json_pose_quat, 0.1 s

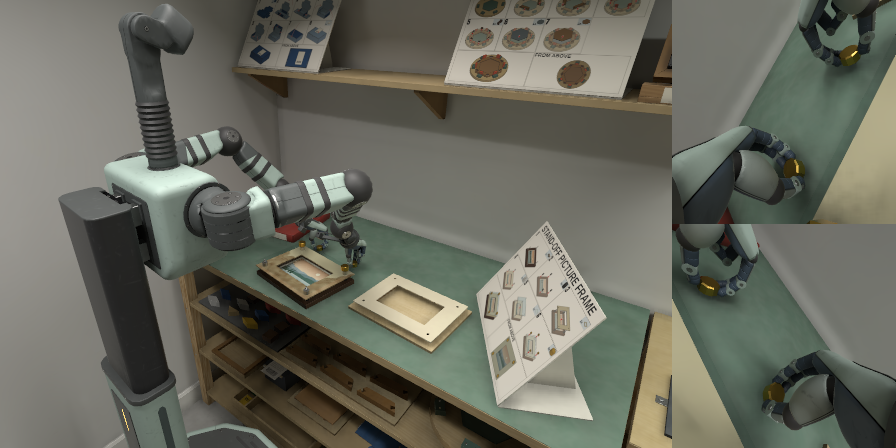R 589 -106 889, 0 0 -100, 99 17 0, 19, tips 14 22 104, 20 54 106, 5 53 105, -9 37 47. L 599 67 882, 0 1 -100, -95 33 0, 19, tips 12 -23 104, 20 -55 105, 5 -55 104, -9 -36 47. Base. Camera -343 -886 1617, 66 61 -43, 68 -74 -1
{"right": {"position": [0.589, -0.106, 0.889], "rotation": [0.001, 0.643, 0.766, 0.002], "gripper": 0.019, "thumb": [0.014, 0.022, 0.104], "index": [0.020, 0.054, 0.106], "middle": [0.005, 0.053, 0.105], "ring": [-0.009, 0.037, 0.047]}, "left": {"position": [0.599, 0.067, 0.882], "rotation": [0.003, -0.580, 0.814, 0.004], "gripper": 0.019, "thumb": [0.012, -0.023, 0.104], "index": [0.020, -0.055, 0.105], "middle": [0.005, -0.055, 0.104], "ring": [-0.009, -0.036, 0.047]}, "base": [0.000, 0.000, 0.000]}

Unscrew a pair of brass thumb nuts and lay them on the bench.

{"right": {"position": [0.589, -0.107, 0.874], "rotation": [-0.001, 0.646, 0.763, 0.002], "gripper": 0.004, "thumb": [0.015, 0.034, 0.101], "index": [0.019, 0.047, 0.104], "middle": [0.005, 0.048, 0.104], "ring": [-0.008, 0.037, 0.047]}, "left": {"position": [0.599, 0.066, 0.874], "rotation": [0.003, -0.581, 0.814, 0.003], "gripper": 0.004, "thumb": [0.013, -0.035, 0.101], "index": [0.020, -0.049, 0.103], "middle": [0.005, -0.048, 0.102]}}
